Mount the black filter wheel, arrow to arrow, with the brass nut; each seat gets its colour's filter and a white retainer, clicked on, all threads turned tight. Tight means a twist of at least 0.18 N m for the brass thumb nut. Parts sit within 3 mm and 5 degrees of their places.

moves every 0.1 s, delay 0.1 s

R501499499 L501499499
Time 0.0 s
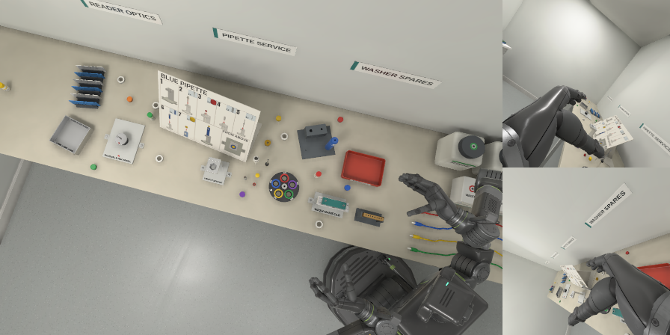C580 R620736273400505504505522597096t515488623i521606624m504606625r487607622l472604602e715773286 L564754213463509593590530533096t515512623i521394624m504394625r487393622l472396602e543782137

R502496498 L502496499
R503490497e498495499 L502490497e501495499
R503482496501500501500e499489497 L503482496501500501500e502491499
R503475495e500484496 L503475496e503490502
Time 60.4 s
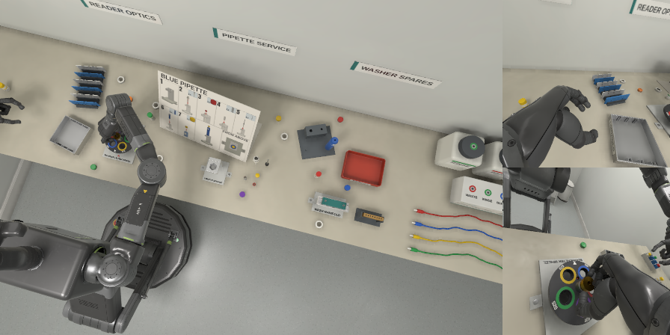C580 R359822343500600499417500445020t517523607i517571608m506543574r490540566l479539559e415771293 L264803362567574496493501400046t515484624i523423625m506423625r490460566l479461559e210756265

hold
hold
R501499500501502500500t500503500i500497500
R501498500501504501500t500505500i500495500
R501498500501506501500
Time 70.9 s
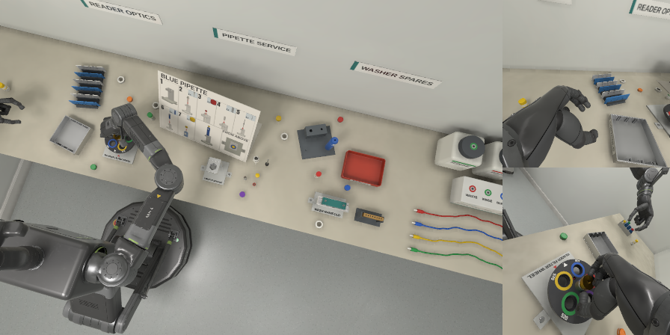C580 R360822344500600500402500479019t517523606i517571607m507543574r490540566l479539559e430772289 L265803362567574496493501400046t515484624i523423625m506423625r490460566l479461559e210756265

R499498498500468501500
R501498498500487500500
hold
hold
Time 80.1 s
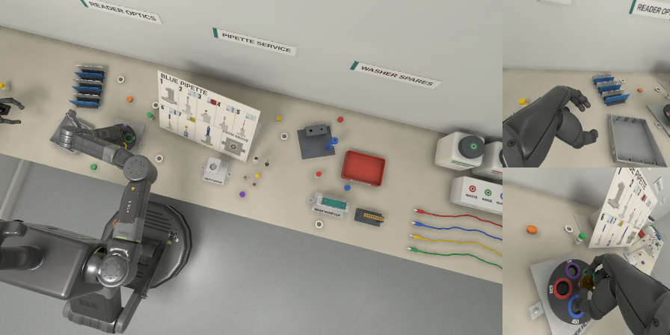C580 R360822342500600500593500537011t520529606i520565608m507545563r490543556l478542551e406768296 L265803361567574496493501400046t515484624i523423625m506423625r490460566l479461559e210756265

R501499500500490500500t500498500i501501500
R502499500500480500500t499498500i500501500
R502499500500462500500t499497500i500501500e529487496
R502499500500448500500t498495499i499504499m500499503r500498502l500499502
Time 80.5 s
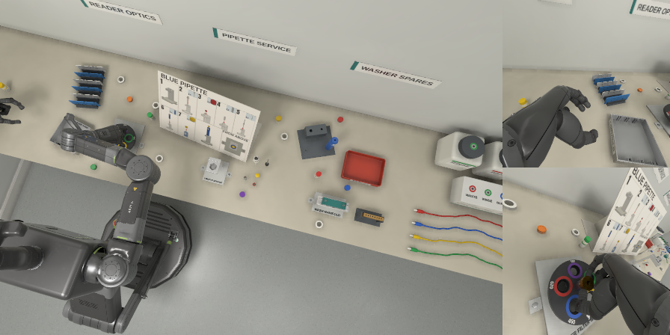C580 R360822342500600500585500553015t519526607i520567608m507545563r490543556l478542551e409767296 L264803362567574496493501400046t515484624i523423625m506423625r490460566l479461559e210756265

R502499500500441500500t498495500i498504500m500498507r500499504l500499503
R502500499500440500500t498498500i497503500m500498508r500497505l501497504e548488484
R501499500500439500500t499500500m500499507r500499506l501499505
R500499500500441501500m500500505
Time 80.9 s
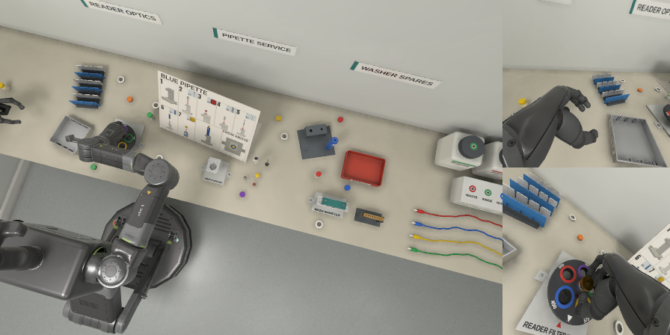C580 R361823343501600500513500599020t517522606i518571608m507543571r490540561l479539555e431761290 L265803361567574496493501400046t515484624i523423625m506423625r490460566l479461559e210756265

R500499500500445501500r500500504l500500503e533492483
R500499500500448501500e522485488
R500498500500453501500r500500502l500500502
R500498501500459501500m500500501
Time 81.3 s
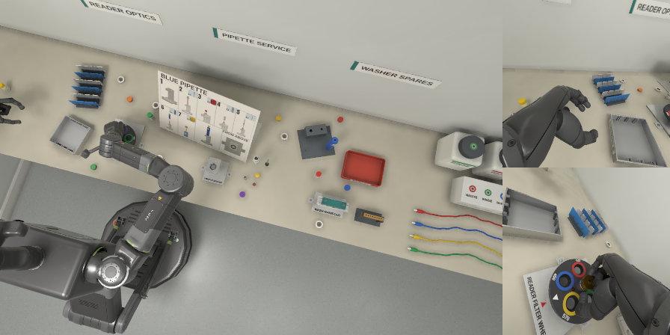C580 R360823343501600500452501588020t517522606i517571608m507543573r490540565l478539558e439758285 L265803361567574496493500400046t515484624i523423625m506423625r490460566l479461559e210756265

R500499500500462501500
R501499501500463501500
R501499501500462501500
R499498500501461501500e489533504
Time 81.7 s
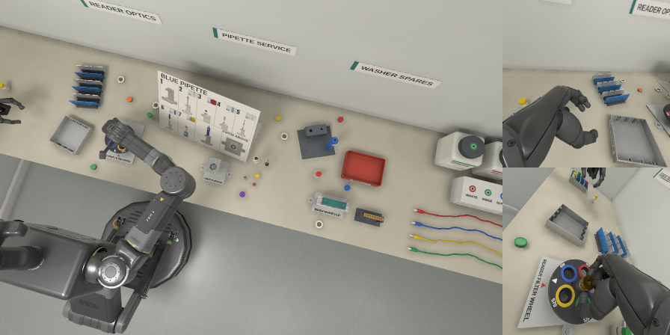C580 R360822343501600500416501554020t517522606i517571608m507543574r490540566l478539559e441758284 L265803361567574496493501400046t515484624i523423625m506423625r490460566l479461559e210756265

R499499499501456500500e478542507
R499499498500450500500
R499500498500444500500
R498499499500441500500
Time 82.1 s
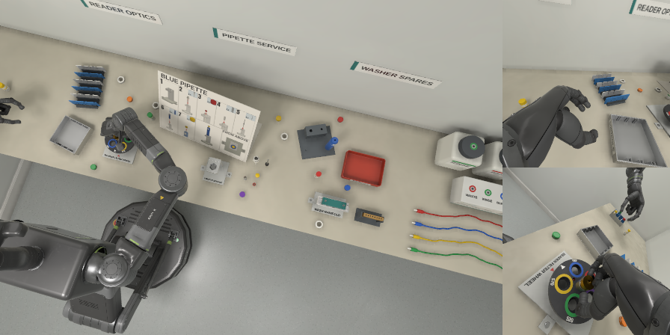C580 R360822343500600500400500495020t517522606i517571608m507543574r490540566l478539559e434771287 L265803361567574496493501400046t515484624i523423625m506423625r490460566l479461559e210756265

R499499498500452500500
R500497498500473500500
hold
hold
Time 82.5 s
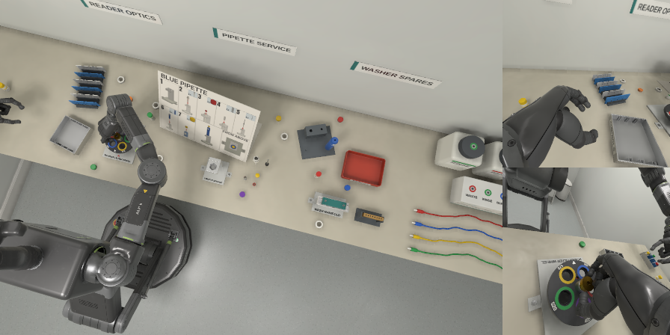C580 R359822343499600499416499445020t517522606i517571608m507543574r490540566l478539559e416771293 L264804362567574496493500400046t515484624i523423625m506423625r490460566l479461559e210756265

hold
hold
hold
R500500500501501500500t500505500i500495500
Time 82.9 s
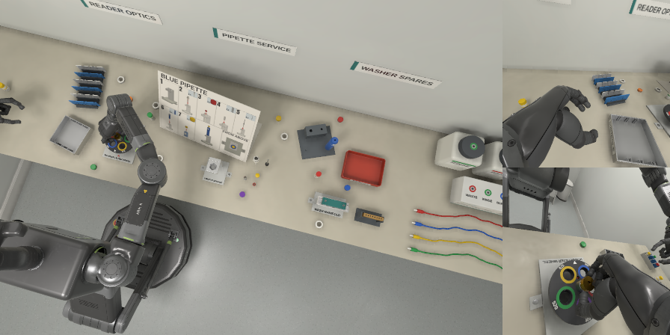C580 R359822343500600500416500445020t517522606i517571608m507543574r490540566l478539559e415771293 L265803362567574496493501400046t515484624i523423625m506423625r490460566l479461559e210756265

R500500500501503500500
R501500499501505500500i500495500
R501499499500511499500t501502500i501495500
R502499499500528499500t501500499i501496498e531502490
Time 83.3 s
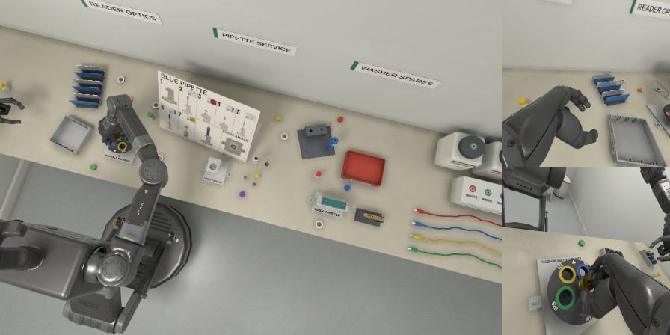C580 R359823343500600501414500449014t517526606i517567608m507543574r490540566l478539559e417771293 L265803362567574496493500400046t515484624i523423625m506423625r490460566l479461559e210756265

R502499499500546500500t501507497i502491495m500500497r500500498l501500498
R504499499501555500500t501513495i502487493r500500497
R503498499501554501500t502516494i503485492m500500497l501500497e543493480
R502497499501550501500m500500497r500500497
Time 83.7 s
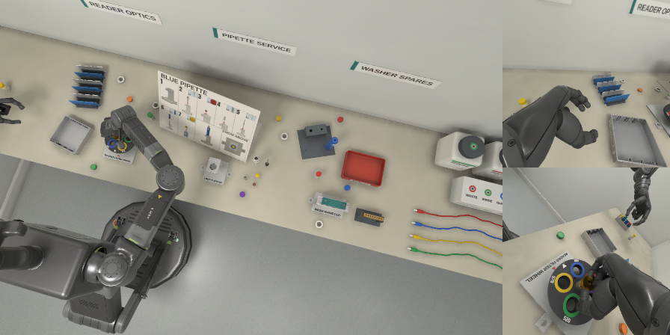C580 R360823344502600500401502513010t517528605i518564607m507543571r490540563l479539557e435772286 L265803361567574496493501400046t515484624i523423625m506423625r490460566l479461559e210756265

R502497499501546501500t502517493i503482492m500500497r500500497l501500498
R502498498500543501500m500500497l500500498e514489493
R501498498500542501500m500500497r500500497l500500498
R501498498500543500500t503517492m500500497l500500498
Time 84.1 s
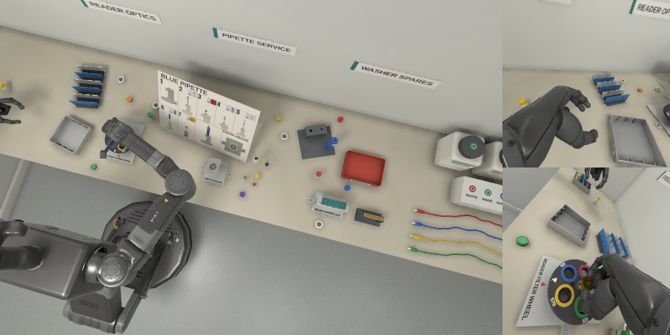C580 R360823343501600499421501561010t516529606i518564608m507543568r490540561l479540555e441767283 L265803362567574496493501400046t515484624i523423625m506423625r490460566l479461559e210756265

R501498498501545500500
R501498498501549500500i503482490m500500497r500501498l500501498
R501498498500554500500
R500498498500559500500
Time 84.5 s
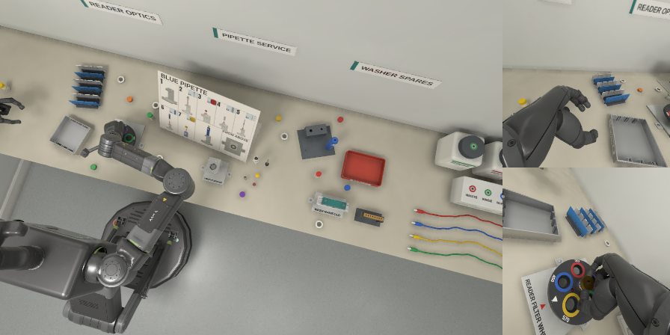C580 R361823343501600499480501598010t516529606i522564608m507543564r490541558l478540552e438768285 L265803362567574496493500400046t515484624i523423625m506423625r490460566l479461559e210756265

R499498497500561500500m500501499r500501499l500501499e455508521
R499498498500561500500
R499498498500561499500e445504519
R499498498500550499500t506517492m500501499r499501499l500501499e454497515
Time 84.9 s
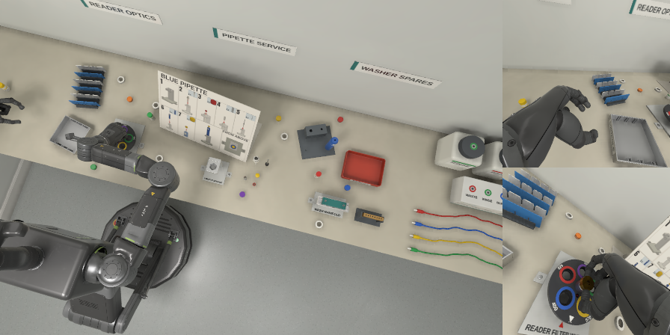C580 R360823342499600499548501588010t515529606i523564608m507544563r490541557l478541552e426771291 L265803361567574496493501400046t515484624i523423625m506423625r490460566l479461559e210756265

R499498499500535499500e468490510
R500498499499524500500
R500498499499521500500
R500499499499520500500t507517491i498482490r500501499e480497504
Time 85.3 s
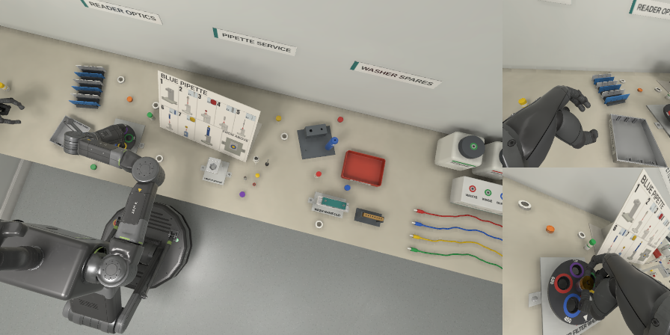C580 R360823342499600500582501557010t515529607i523564608m507545563r490542556l478542551e412770294 L265803361567574496493501400046t515484624i523423625m506423625r490460566l479461559e210756265

R499498500499520500500e479490505
R500498500499515500500
hold
hold
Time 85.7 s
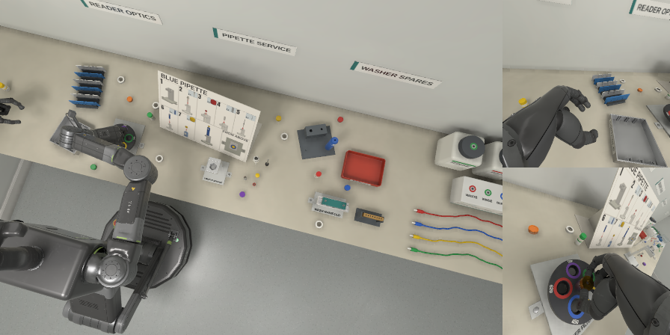C580 R360823342500600500593500537011t518529607i521564608m507545563r490543556l478542551e406768296 L264803361567574496493501400046t515484624i523423625m506423625r490460566l479461559e210756265

R501499499500500500500
hold
hold
hold
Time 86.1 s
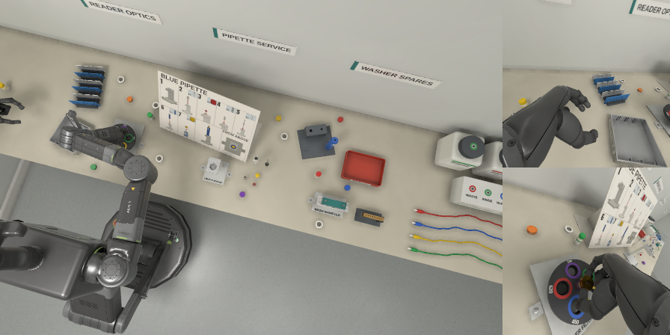C580 R360823342500600501593500536011t519529606i521564608m507545563r490543556l478542551e406768296 L265803361567574496493501400046t515484624i523423625m506423625r490460566l479461559e210756265

R501499499500500500500
hold
hold
hold
hold
